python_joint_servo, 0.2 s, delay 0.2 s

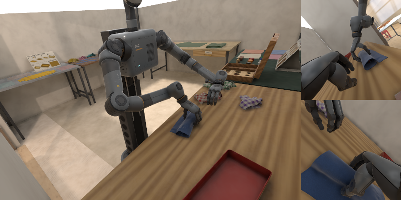R joints 34 40 -79 115 5 -75 85, 447 -11 822, -3 0 -100, 99 11 -3, 53, tips 17 2 123, 26 72 125, 6 72 125, -15 69 121. L joints 17 50 -37 75 -50 63 76, 493 158 863, 5 -50 -86, -9 86 -50, 23, tips 17 -27 123, 25 -66 125, 6 -66 124, -14 -66 121. Torso joints 705. Base. Camera 749 -716 1379, -58 66 -47, 78 61 -11
right.servo_j([0.596, 0.692, -1.380, 2.004, 0.079, -1.302, 1.480])
right.gripper.move(0.053)
right.move_thumb(0.017, 0.002, 0.123)
right.move_index(0.026, 0.072, 0.125)
right.move_middle(0.006, 0.072, 0.125)
right.move_ring(-0.015, 0.069, 0.121)
left.servo_j([0.289, 0.876, -0.649, 1.316, -0.868, 1.093, 1.324])
left.gripper.move(0.023)
left.move_thumb(0.017, -0.027, 0.123)
left.move_index(0.025, -0.066, 0.125)
left.move_middle(0.006, -0.066, 0.124)
left.move_ring(-0.014, -0.066, 0.121)
torso.move(0.705)
base.move(0.000, 0.000, 0.000)

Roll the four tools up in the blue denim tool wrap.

right.servo_j([0.594, 0.692, -1.382, 2.001, 0.078, -1.298, 1.482])
right.gripper.move(0.038)
right.move_thumb(0.018, 0.020, 0.123)
right.move_index(0.025, 0.064, 0.123)
right.move_middle(0.006, 0.068, 0.123)
right.move_ring(-0.015, 0.067, 0.121)
left.move_middle(0.006, -0.067, 0.125)
left.move_ring(-0.015, -0.066, 0.121)
